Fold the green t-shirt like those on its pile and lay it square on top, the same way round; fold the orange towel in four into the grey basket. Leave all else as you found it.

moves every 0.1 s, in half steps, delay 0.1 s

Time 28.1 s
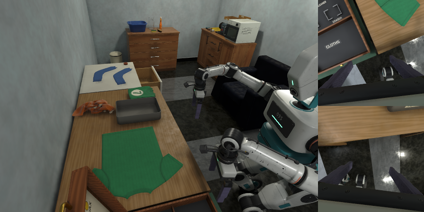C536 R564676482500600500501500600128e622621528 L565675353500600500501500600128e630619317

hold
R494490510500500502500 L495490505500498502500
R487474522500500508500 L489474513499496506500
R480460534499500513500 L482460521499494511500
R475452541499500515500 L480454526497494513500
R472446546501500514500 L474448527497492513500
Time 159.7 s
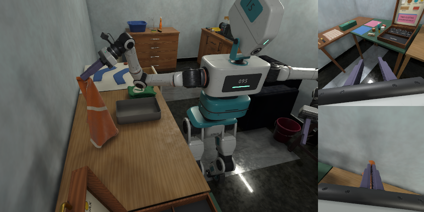C536 R413595433424554464456499590004e476625490 L664639374458553427413500550050e741604481

R494500526 B513501501
R496500526 B513500500
R496500524 B512500499
R493500522 B511500500
R495500522 B511500500
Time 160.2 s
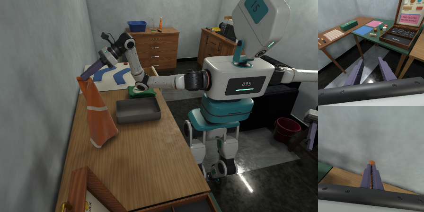C536 R413595433424554464456499590004e479626486 L665639367458553427413500550050e743604474

R497498521 B510500500
R496500517 B510500500
R496500517 B509500500
R496500517 B508500500
R498500515 B507500500
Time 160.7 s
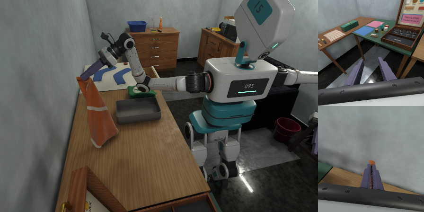C536 R413595433424554464456499590004e482627483 L667639361458553427413500550050e744604468

R497500513 B507500500
R499500511 B506500500
R498500509 B505500500
R498500509 B504500500
R498498509 B503500500
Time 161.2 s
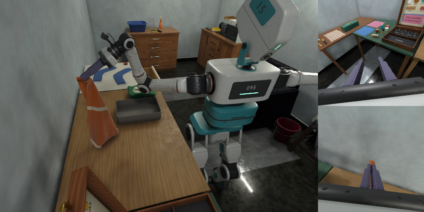C536 R413595433424554464456499590004e483628480 L667639358458553427413500550050e745604465

R499498506 B503500500
hold
R500500502
R500500498 B501500500
R501500494
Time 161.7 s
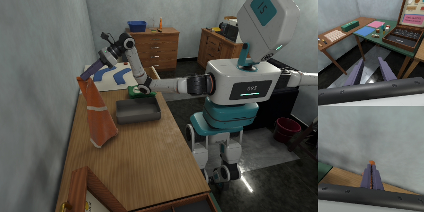C536 R413595433424554464456499590004e484628480 L668639357458553427413500550050e745604464

R503500487 B500500499
R503500489e496504491
R502500493 L498500500500502500500 B500500498
R502500493500498500500 L498500499 B500500497
R501498494 L497500497 B501500496
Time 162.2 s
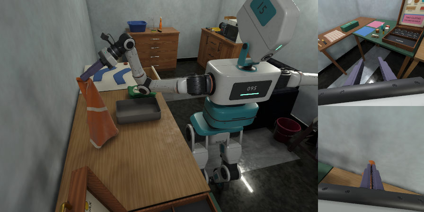C536 R414595432424554464457499590004e483628478 L667639357457553427414500551050e745604463

R501498496 L496500499 B501500496
R502500493500498500500 B500500495
R501500489 L498500499 B500500495
R501500489500498500500 B501500494
R503500487500498500500 L500500498 B501500493
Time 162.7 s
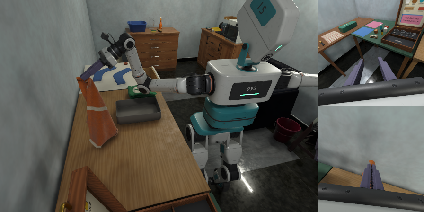C536 R413595433424554464457499590004e483628480 L664639355456553428415500553050e745604459

R504500484500496500500 L498500499500502500500 B501500493
R504500484 B500500493
R504500483500496500500 B500500492
R503500481 L498500499 B501500491
R503500481500496500500 B501500490
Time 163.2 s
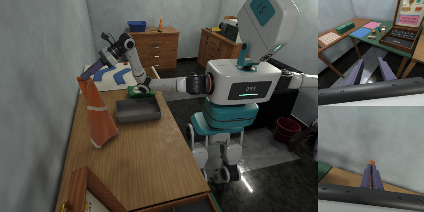C536 R413595434424554464457499590004e483627482 L661639353453553430417500556050e744604455

R503500479 L498502499 B501500490
R503500479500496500500 L498500499 B501500489
R504498476500496500500 B501500489
R506498474500496500500 B501500488
R506500474500496500500 L498500500500502500500 B501500488
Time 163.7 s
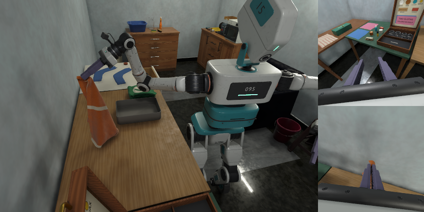C536 R413595435423554465458499591004e482627484 L655639350450553432419500559050e744604447

R505500472500494500500 B501500487
R505500470500494500500 L498500499 B502500487
R507500469500494500500 B502500486
R508500467500494500500 B501500486
R506498466498494500500 L498500500 B501500485
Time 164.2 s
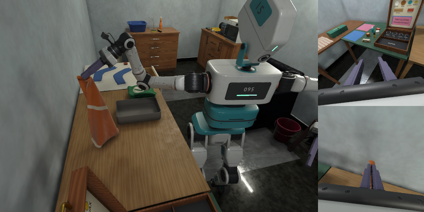C536 R413595436423554466458499591004e482626488 L649639346446553435423500564050e742604439

R506498466498494500500e489496482 B501500485
R508500465500494500500 L498500499 B502500484
R507500463500494500500 L498500499 B502500484
R507500461500494500500 L498500499 B502500483
R507500461500494500500 L498500499500502500500 B501500483
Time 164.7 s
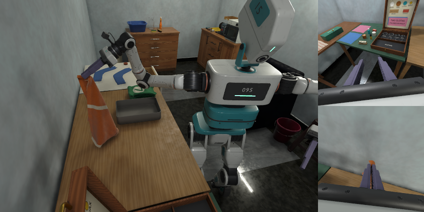C536 R413595437423554466459499591004e481625491 L641639343442553438427500568050e740604430

R506500459500492500500 B501500482
R508500459500492500500 L498500500 B502500482
R508500459500492500500 B502500481
R509498454500492500500 B502500481
R509498454500492500500e487494481 L498500500 B502500481
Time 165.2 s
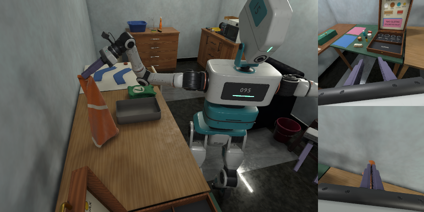C536 R413595438423554466459499591004e481623496 L632639340438553443432500574050e737604419

R509500454500492500500e486494479 B502500481
R507500453500492500500 B502500480
R507500453500492500500 B502500479
R509500452500492500500 L498500499 B502500479
R510500450500492500500 L498500499 B502500479
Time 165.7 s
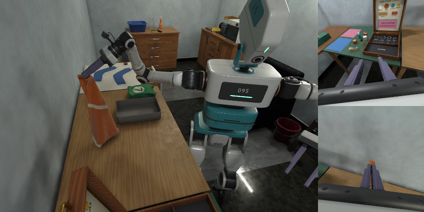C536 R412595439423554466460499591004e480621500 L622639337433553448438500579050e733604408

R510500448500492500500 B502500479
R508500449500492500500 L498500500 B502500478
R508498449498492500500 L498500500500502500500 B502500478
R510500448498490500500 L498500500 B502500477
R511500446500490500500e486492479 B502500477
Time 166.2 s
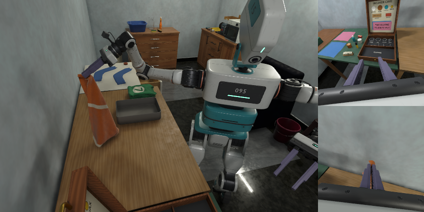C536 R412595440422554467460499592004e480618505 L610639335429553454445500584050e727604396

R509500446500492500500e483490473 B502500477
R508498442500492500500 B502500477
R509500444500490500500 L498500500 B502500477
R511500444500490500500 B502500477
R511500444500490500500 B502499476
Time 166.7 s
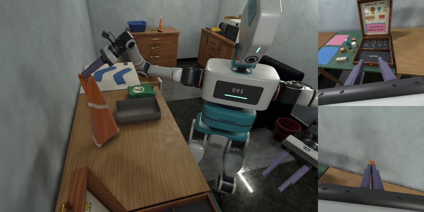C536 R412595440422554467461499592004e479615510 L598639334425553461453500588050e721604384

R510498442500490500500 B502499476
R508500442500490500500 L498500500 B502500476
R510500442500490500500 L500500500 B503501475
R512498441500490500500 B503500475
R512500439500490500500 B502500476
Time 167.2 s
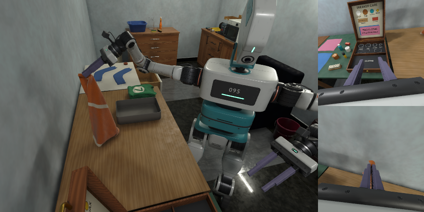C536 R412595441422554467461499592004e480611515 L586639334422553468462500593050e712604372

R510500440498490500500 L498500500 B502500476
R510498440498490500500 B502500475
R510500440500490500500 B502500475
R510500440500490500500 B502500475
R510498440500490500500 B503500475
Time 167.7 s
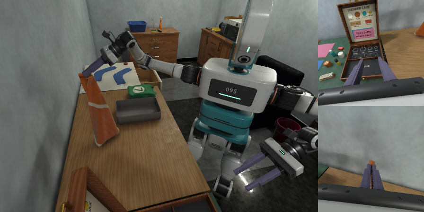C536 R412595442422554468461499592004e480607519 L573639335419553475471500596050e702604361

R510500440500490500500 B503500475
R509502438500490500500 L498500500 B502500475
R512500439500490500500 B502500475
R512498439500490500500 B502500475
R509500438500490500500 B503500475
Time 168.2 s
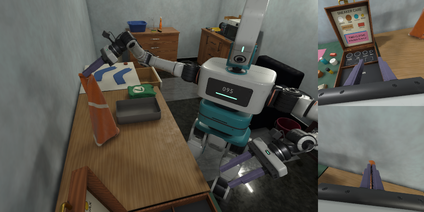C536 R412595442422554468461499592004e481603522 L560639338417553483480500598050e692604351

R509500438500490500500 B503500475
R510498440500490500500 B502500475
R510498440500490500500e487484472 B502500475
R510500440498490500500e487484472 B502500475
R511500437498490500500e487486472 B502499475
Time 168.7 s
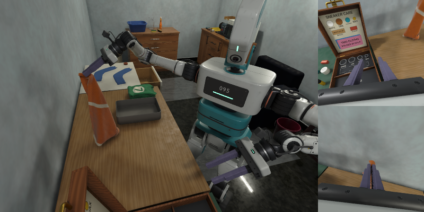C536 R412595443422554468462499592004e482599524 L548638342416553491490500600050e680604342

R509502438500490500500 B502499475
R510498440500490500500 L502500500 B503500475
R512500439500490500500 B503501476
R511498437500490502500 L501500498 B502500476
R510498440500490500500 B502500476
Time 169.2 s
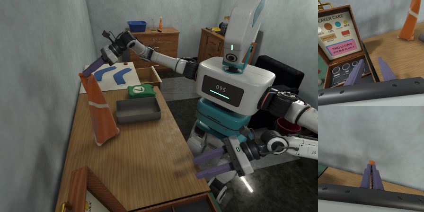C536 R412595443422554468462499592004e483596527 L537639346415553500500500600050e668604334

R508500442500490500500 B502500476
R508500440500490500500 B502500477
R510500440500492500500 L502500500 B502500477
R510500442498492500500e488488468 B502500477
R509500444498490500500e491486473 B502500477
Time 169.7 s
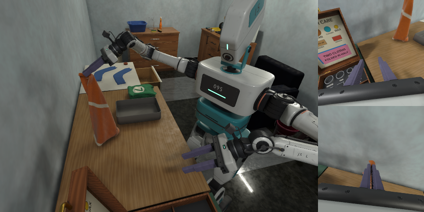C536 R412595443422554468462499592004e484594527 L526639352416553507509500600050e656604328

R509498446500490500500 L500500500 B503500477
R509498444500490500500 B503500477
R508500442500490500500 B502500478
R509500444500492500500 L502500500 B502500478
R509498446500492502500 L504500499 B502500479
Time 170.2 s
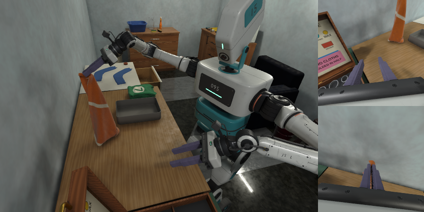C536 R412595443422554468461499592004e486591528 L516639358417553515518500598050e643604323

R507500447500492500500 B502500479
R507500447500492500500 B502500479
R508500449500492500500 B502500479
R508500451500492500500 B502500480
R508500451500490500500e494488475 L501500498 B502500481
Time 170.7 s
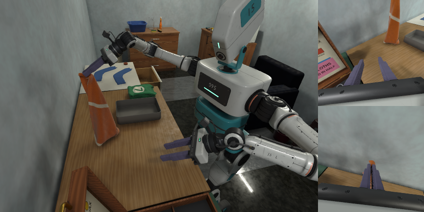C536 R412595443422554469462499593004e488590528 L508639365418553522526500597050e632604319

R508498449500490500500 L501500498500498502500 B501500481
R508498451498492500500 B501500481
R509500454498494500500 L502500500500500500500 B502500481
R507500455500494500500 B502500482
R505500453500492500500 B502499482
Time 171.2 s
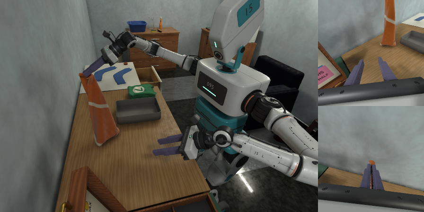C536 R413595442422554468462500592004e490588528 L501639371420553527532500595050e621604317

R507500455500492500500 L501498498 B502499483
R508500457500492500500 L502498500 B501500483
R507500455500492502500 L503500497 B501500484
R508498457500494502500 L503500497500498500500 B501500484
R506500459500494500500 L501500498 B502500485
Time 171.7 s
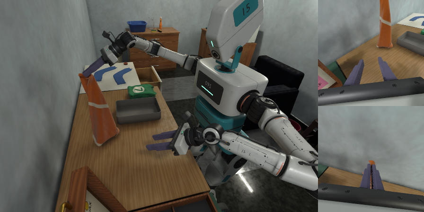C536 R413595442422554468461499592004e492587528 L495639377422553532538500592050e612604315

R505500462500494500500e497490478 B502500485
R505500462500494500500 L501500498 B501500486
R505498464500494500500 L501500498 B501500486
R508498465500494500500 B501500487
R506500468500494500500 B501500487
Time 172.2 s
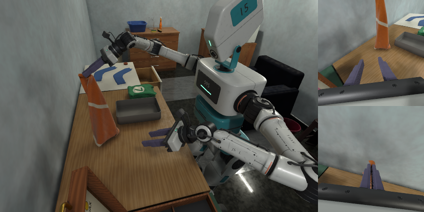C536 R413595441422554468461499592004e494586527 L491639382423553536543500590050e604604314

R504500468 L501500498 B501500488
R504498468500496500500 B501500488
R504500468500494500500 L501500498 B501500489
R505500472500494500500 L501500498500498500500 B501500490
R504500474500496500500 B501500490
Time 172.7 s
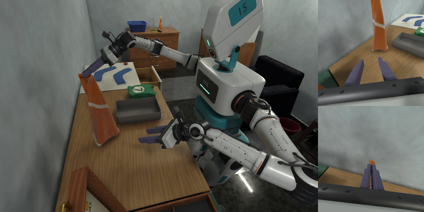C536 R413595441422554468461499592004e495586525 L487639386425553540547500588050e598604314

R504500474500496500500 B501500490
R504500474500496500500 L502500500 B501500491
R504500476498496500500 L501500498 B501500492
R503500479 L501500498 B501500492
R503500479500496500500 L501500498 B501500493
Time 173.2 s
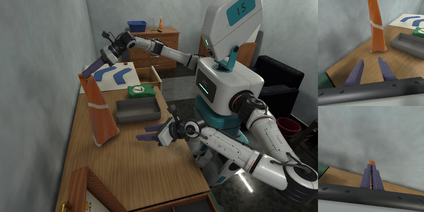C536 R413595440423554467460499592004e496586525 L485639390426553542549500587050e593604314

R503500481 L501500498 B501500494
R503498481500498500500e499494488 L501500498 B500500494
R502498483500498500500e500494490 L501500498500498500500 B500500495
R503498487500498500500e501494494 B500500495
R501500489500498500500 L501500498 B501500496
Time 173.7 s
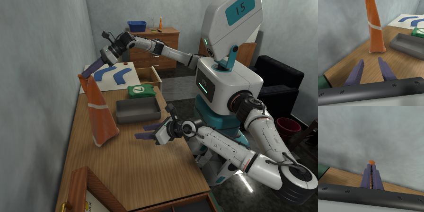C536 R413595439423554467460500592004e497585524 L483639392427553543551500586050e590604314

R501500489500498500500 B501500497
R501500489500498500500 L501500498 B500500497
R501500489500498500500
R502498493 L502500500 B500500498
R501500494500498500500 L501500498
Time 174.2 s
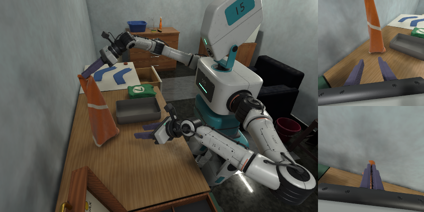C536 R413595438423554466460499592004e498584523 L483639392427553544552500586050e589604314

R499500494
R501500496 L501500498500498500500
hold
hold
R500500500
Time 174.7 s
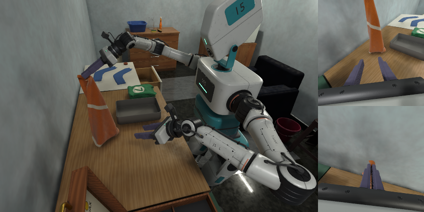C536 R413595437423554466459500591004e498584522 L483639392427553543551500586050e589604314

hold
hold
hold
hold
hold
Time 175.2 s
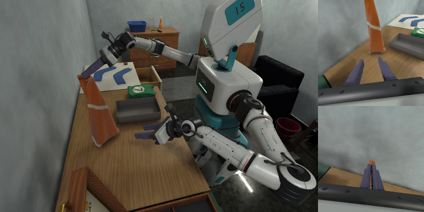C536 R413595437423554466459499591004e498584522 L483639392427553543551500586050e589604314

hold
hold
hold
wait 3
R512494499499494502500 L505498497500502502500
R527486500497490503500 L511494493503506503500
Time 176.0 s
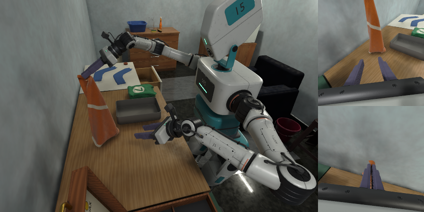C536 R413595437423554466459499591004e498584522 L483639392427553544551500586050e589604314

R533482500495486505500 L517494492503508503500
R534482498495484505500 L517492492503508503500
R536482497495484505500 L515492492503508503500
R538480497495482505500 L515492492503510503500
R541476498495482505500 L518492491503510503500
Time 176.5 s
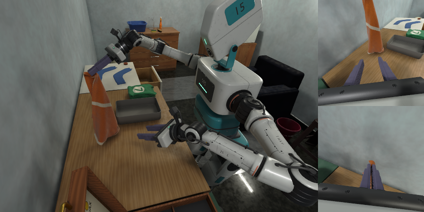C536 R422590437426548453447501585004e499586531 L487637390429549550558500582050e596605314

R541476498495482505500 L518490489503510505500
R543476498493480506500 L518492489503510505500
R545474497493478506500 L516492490505510505500
R545472499494478508500e515504535 L517490492505512505500
R545472499494478508500 L518490491503512505500
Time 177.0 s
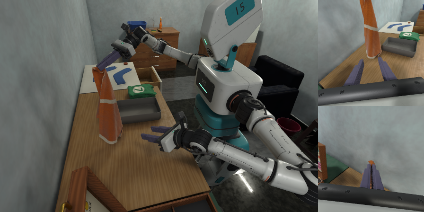C536 R434583436433541438432502573004e502589540 L492634387432544559565499576050e605606314

R546470501493478506500 L518492491503512505500
R546470501493478506500 L518492491503512505500
R546468501494478508500 L517490492503512505500
R546468501494476508500 L517488492505512505500
R544466502493476504500 L517490494505512503500
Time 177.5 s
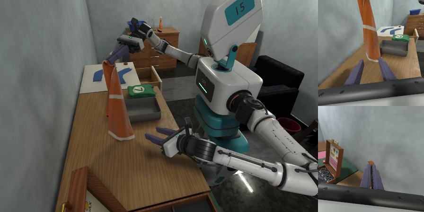C536 R447574437445532423419500558004e506591549 L497631384437538568573500568050e610606315

R544466502490476502500 L515490494505510503500
R542466504490476502500 L515492494505510503500
R544466504492476502500 L515492492505510503500
R542464502492476502500 L515492492505510503500
R542464502492476502500e500504502 L515490494505510503500
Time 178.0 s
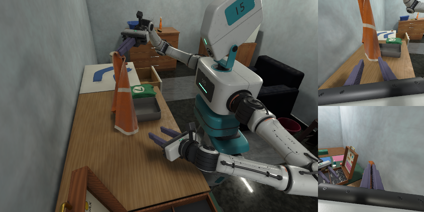C536 R459565437463524410408501538004e508594552 L501629383443533575580499560050e613607316

R540466503492478502500 L513490495505510503500
R540464505492478502500 L513492495505510503500
R538466503492478500500 L513494495505510503500
R534466504492478500500 L511492495505510503500
R534466504492478502500 L510492498503510503500
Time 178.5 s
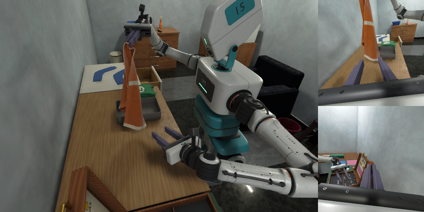C536 R470555438482517403402502518004e507596552 L505627381450528582585499552050e613607316

R533466502492480502500 L509492496503508503500
R532468503494482501500 L509494496505508503500
R530470503494482501500 L509494496505508503500
R528472503494482501500 L508494498503508503500
R526474504494484501500 L508496500502508501500e494506501
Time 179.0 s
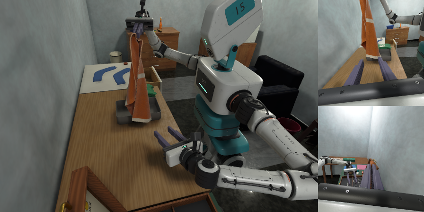C536 R478546439500511401400501500004e504597548 L507625380456523587589500545050e612607315

R524474504494486501500e494494491 L506496499502506501500e494510501
R519476503494486501500 L506496499502506501500e494510501
R513486501 Le496504501
hold
hold
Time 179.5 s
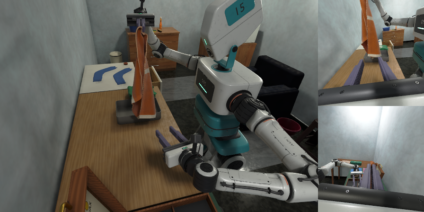C536 R483541440510507401401500489004e503596544 L509624380460521589591500541050e611608315

hold
hold
hold
hold
hold
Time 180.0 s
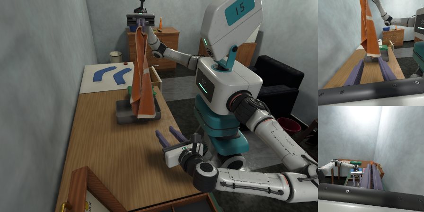C536 R483541440510507401401500490004e503596544 L509624380460521589591500541050e611608315

hold
hold
hold
hold
hold
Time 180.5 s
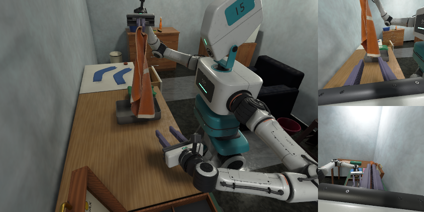C536 R483541440510507401401500490004e503596545 L509624380460521589591500541050e611608315

hold
hold
hold
hold
hold
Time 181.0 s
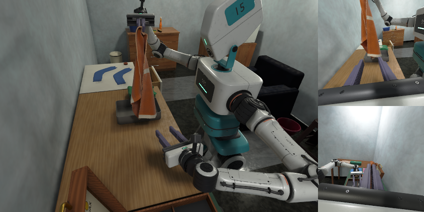C536 R483541440510507401401500490004e503596545 L509624380460521589591500541050e611608315

hold
hold
hold
hold
hold
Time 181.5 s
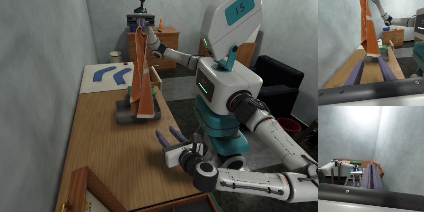C536 R483541440510507401401500490004e503596545 L509624380460521589591500541050e611608315

hold
hold
hold
hold
hold
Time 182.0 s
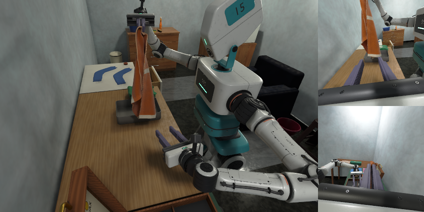C536 R483541440510507401401500490004e503596545 L509624380460521589591500541050e611608315

hold
hold
hold
hold
hold
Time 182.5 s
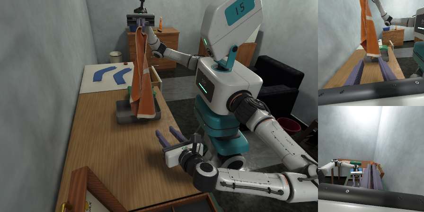C536 R483541440510507401401500490004e503596545 L509624380460521589591500541050e611608315

hold
hold
hold
hold
hold
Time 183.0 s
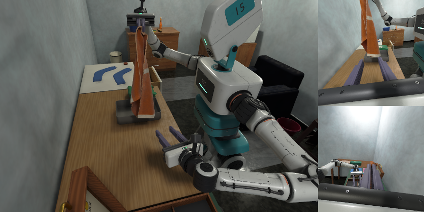C536 R483541440510507401401500490004e503596545 L509624380460521589591500541050e611608315

hold
hold
hold
hold
hold
